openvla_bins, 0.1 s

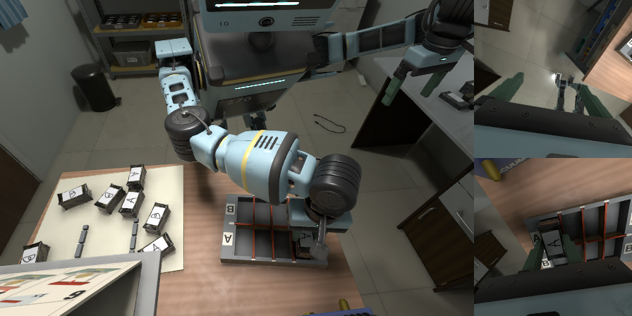R 157 176 530, 0 65 76, -100 -4 4, 38. L 432 -158 593, 0 65 76, -96 22 -19, 110. Base. Camera 595, 0 -65 -76

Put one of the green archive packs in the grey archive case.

128 129 129 128 129 129 84 128 128 128 128 128 128 255 128 128 128
